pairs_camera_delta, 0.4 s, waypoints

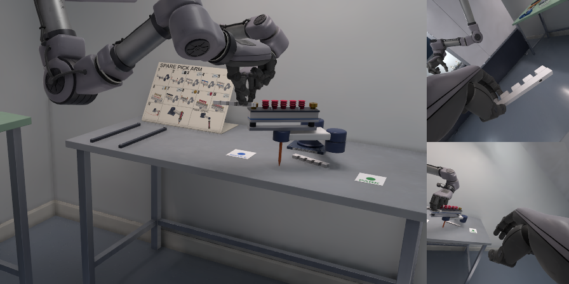R 85 -122 1019, 25 69 68, 76 -57 30, 32, tips 15 23 124, 23 71 125, 5 71 125, -11 40 66, -27 37 59. L 102 -126 1496, -7 99 10, 65 -3 76, 18, tips 15 -31 124, 22 -64 125, 5 -64 125, -12 -43 55, -28 -40 51. Base. Camera 564, 3 -96 -28

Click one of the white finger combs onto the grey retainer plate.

R: position x=+54 y=+2 z=+74 rotation rx=+13.6 ry=-22.0 rz=-11.0 grip=+1 thumb thumb_x=+0 thumb_y=-1 thumb_z=+0 index index_x=+0 index_y=-1 index_z=+0 middle middle_x=+0 middle_y=+0 middle_z=+0 ring ring_x=+0 ring_y=+1 ring_z=-1 little little_x=+0 little_y=+0 little_z=+0 | L: position x=+57 y=+14 z=-149 rotation rx=-8.2 ry=-17.9 rz=+6.8 grip=-15 thumb thumb_x=+3 thumb_y=-27 thumb_z=-11 index index_x=-1 index_y=+14 index_z=-5 middle middle_x=+0 middle_y=+15 middle_z=-6 ring ring_x=+0 ring_y=+1 ring_z=+1 little little_x=+0 little_y=+0 little_z=+0 | base forward=+0 left=+0 turn_left=+0.0
